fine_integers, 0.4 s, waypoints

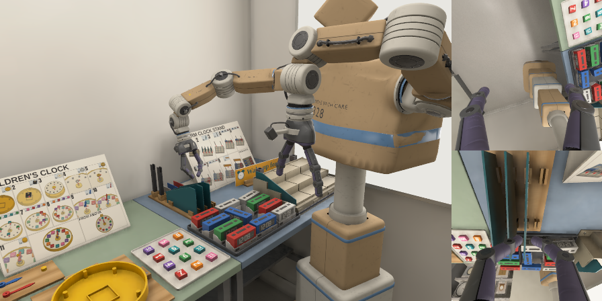R 399 -462 149, -11 33 -94, -96 -30 1, 14, tips 0 -15 146, 0 15 147. L 368 179 338, 0 0 -100, 0 -100 0, 126, tips 0 75 146, 0 -74 147. Base. Camera 833 771 636, -41 -87 -29, -90 43 -3
39920,-46224,14888,-23410,17279,4260,1372,0,-1534,14583,0,1498,14655,36798,17941,33846,-31401,-3,35,12610,0,7457,14601,0,-7407,14654,0,0,0

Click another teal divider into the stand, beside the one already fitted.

40017,-45676,11335,-23431,17120,4263,1371,0,-1509,14595,0,1456,14670,36798,17936,33850,-31412,-6,18,12610,0,7458,14601,0,-7407,14654,13,-15,4
